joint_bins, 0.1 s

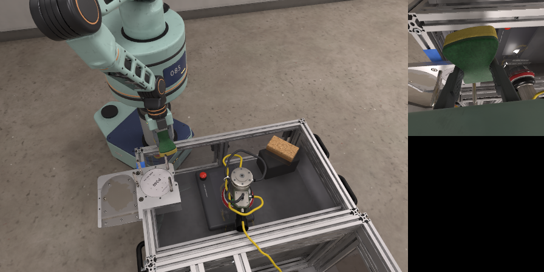R joints 70 70 18 140 9 -47 -38, 263 -235 79, 28 -20 -94, 58 82 0, 41. Torso joints 123. Camera 722 -705 939, -33 53 -78, 85 53 0

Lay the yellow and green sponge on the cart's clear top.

117 130 134 122 140 129 128 127 128
